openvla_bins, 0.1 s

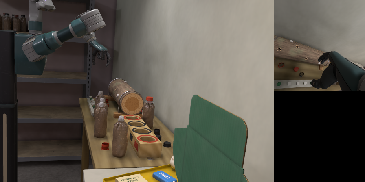R -218 -165 1821, -8 98 20, 98 11 -15, 65, tips 15 9 125, 23 89 126, 6 89 125, -10 40 64, -21 39 58. Base. Camera 489, 7 -98 -20

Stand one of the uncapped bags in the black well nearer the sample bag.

129 135 117 126 142 131 200 128 128 128 128 128 128 128 128 128 128 128 128 128 128 128 128 128 128
